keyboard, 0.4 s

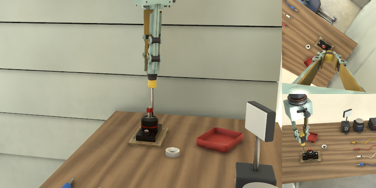R 31 177 1028, 0 100 2, -22 -2 97, 30. Camera 1234, 0 25 97, 100 0 0

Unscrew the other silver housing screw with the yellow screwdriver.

> d1 s2 q35 x9
